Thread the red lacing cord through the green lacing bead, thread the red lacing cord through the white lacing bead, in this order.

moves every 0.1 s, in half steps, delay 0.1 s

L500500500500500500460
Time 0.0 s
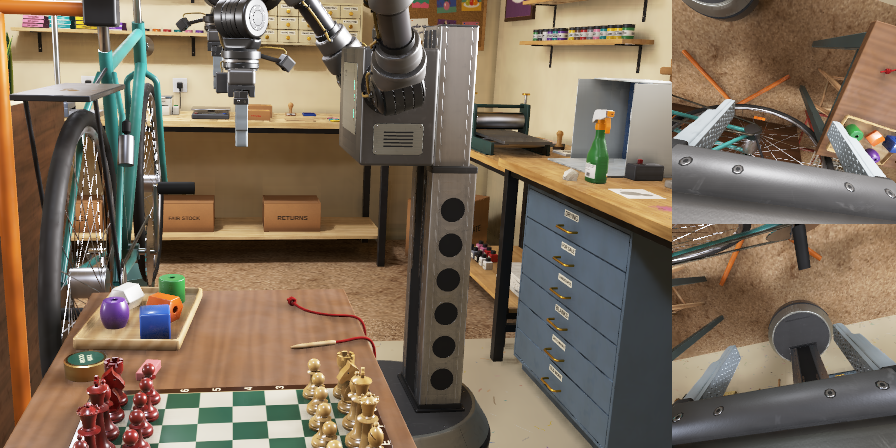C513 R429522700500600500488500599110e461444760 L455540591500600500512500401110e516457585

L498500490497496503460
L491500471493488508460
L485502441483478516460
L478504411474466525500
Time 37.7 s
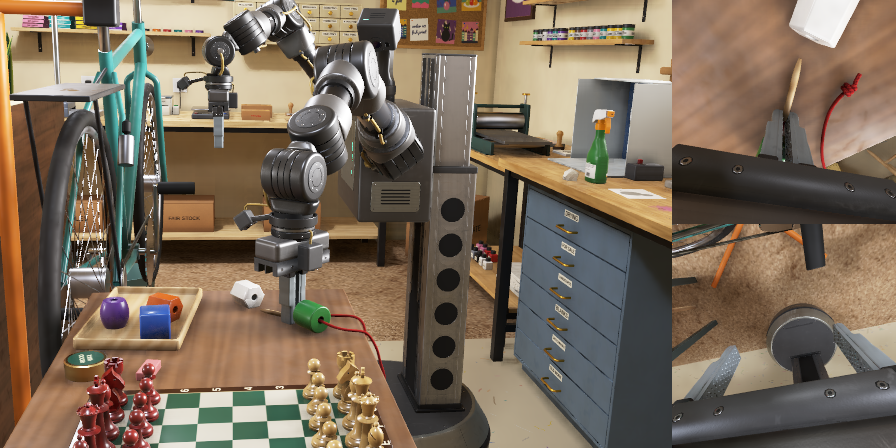C513 R429556700500600500488500599110e461478760 L483597512500600500566500575006e502507579

L489486500507516506500
L483488501508522507500
L483494501508520507500
L486498504504514505500
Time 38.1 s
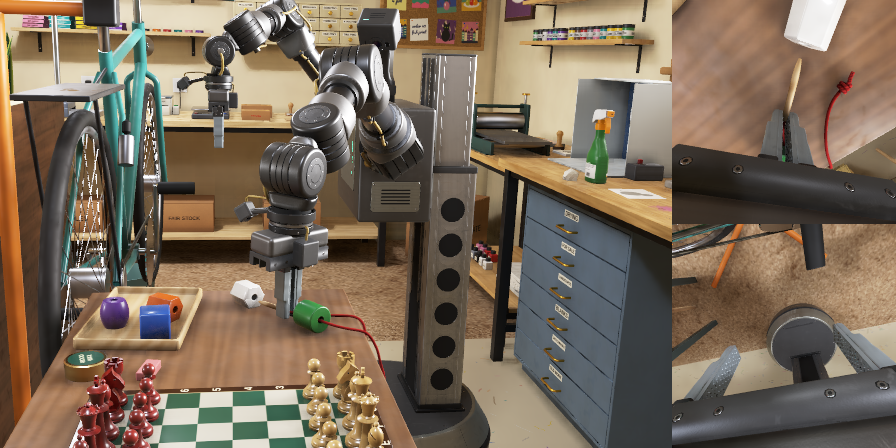C513 R429556700500600500488500599110e461478760 L480594512496600504574500568006e504509577

hold
L496498502501502502500
L500498500
hold
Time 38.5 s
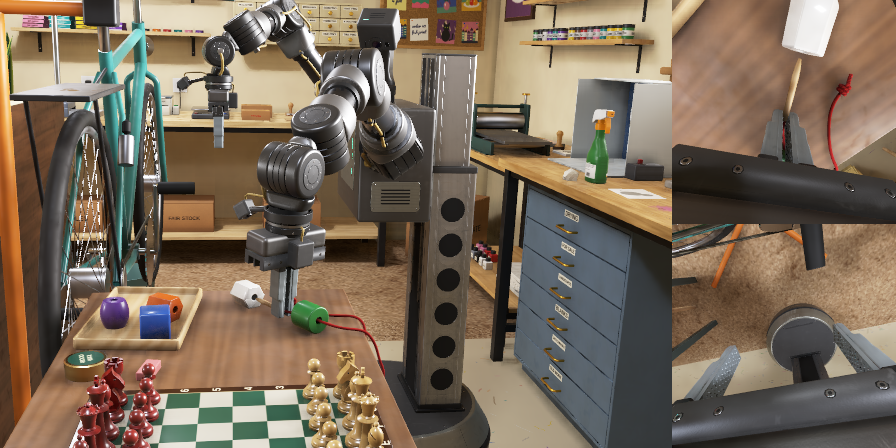C513 R429556700500600500488500599110e461478760 L479594512495600506576500564006e505510576

hold
hold
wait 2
L499500503
L498500505
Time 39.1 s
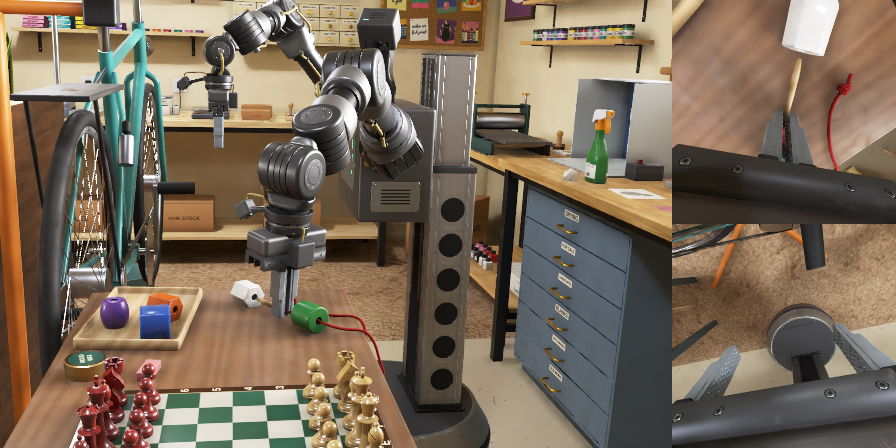C513 R429556700500600500488500599110e461478759 L479594512495600506576500565006e505510576

L495500509
L492498510
L489498514500502500500
L486500517
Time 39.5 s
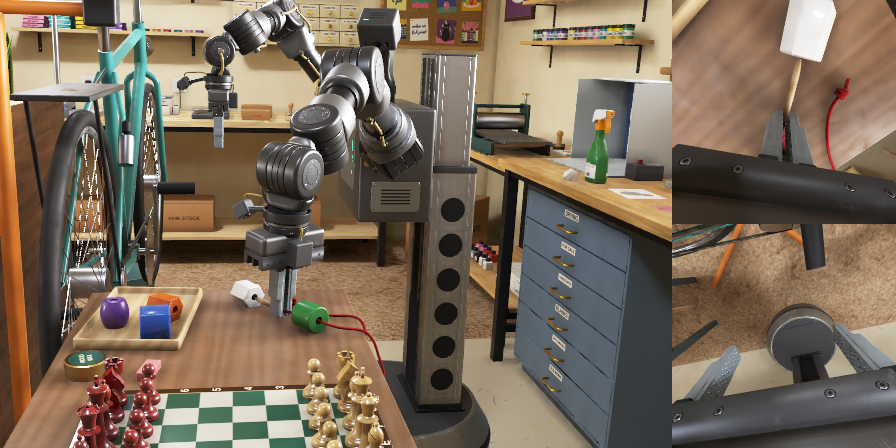C513 R429556700500600500488500599110e461478759 L478594514495600506576500565006e504509577

L483500521
L478498525
L477498528
L477500528
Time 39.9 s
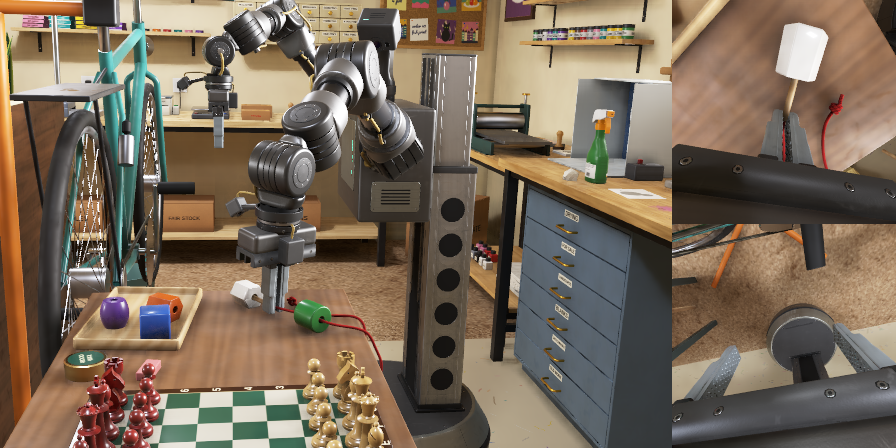C513 R429556700500600500488500599110e461478759 L475594517495600506577500564006e502506579

L477500528
L479500527
L483498521
L491498513
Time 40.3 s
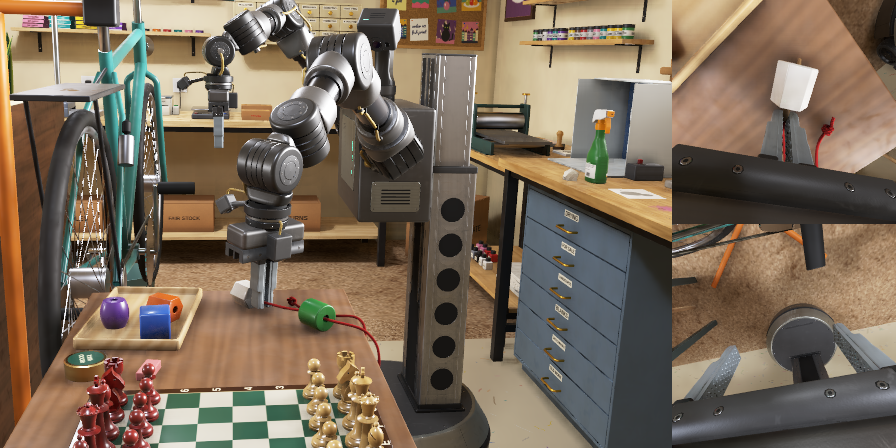C513 R429556700500600500488500599110e461478759 L470594523495600506577500564006e499503582

L496500506
L499500503
hold
hold
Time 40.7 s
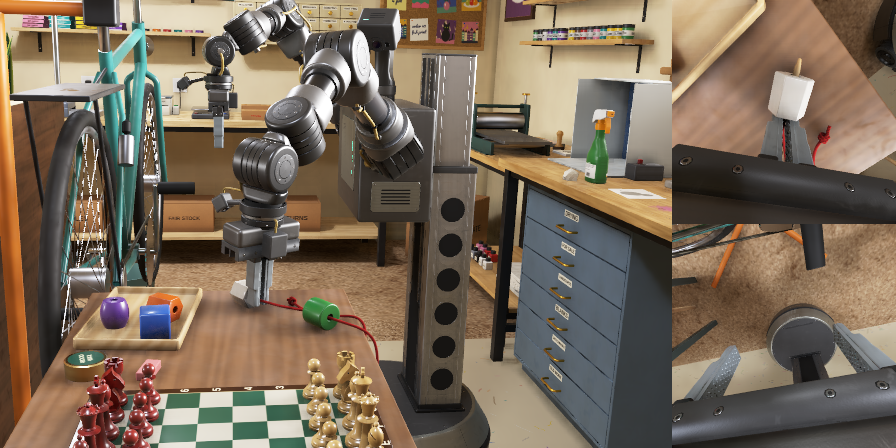C513 R429556700500600500488500599110e461478759 L469594525495600506577500564006e498502583

hold
L500498500500500500513
hold
hold
